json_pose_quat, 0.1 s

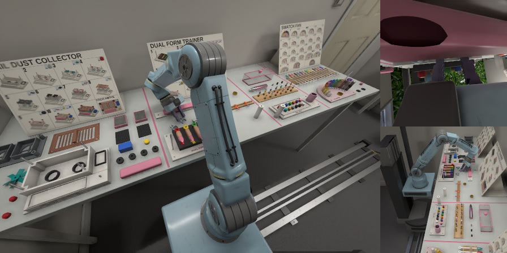R 481 21 16, -54 -30 -79, 50 -87 0, 28. Base. Camera 12 154 502, 61 -26 -75, -38 -92 0
{"arm": {"position": [0.481, 0.021, 0.016], "rotation": [0.082, 0.914, 0.244, -0.315], "gripper": 0.028}, "base": [0.000, 0.000, 0.000]}

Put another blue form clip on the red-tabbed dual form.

{"arm": {"gripper": 0.009}}
